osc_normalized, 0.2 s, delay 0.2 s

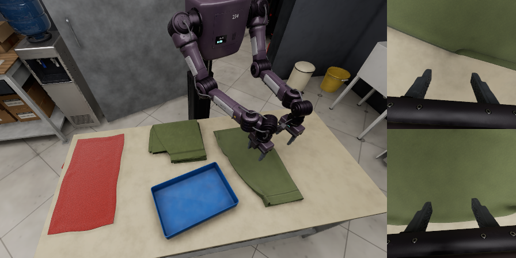R 605 -95 102, 0 0 -100, 100 0 0, 70. L 603 100 102, 0 0 -100, -100 0 0, 70. Base. Camera 890 -595 867, -57 30 -77, 48 88 0

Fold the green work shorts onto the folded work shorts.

[0.001, 0.002, -0.001, 0.000, 0.000, 0.000, -0.27, 0.001, 0.002, -0.001, 0.000, 0.000, 0.000, -0.26, -0.030, 0.240, -0.147]
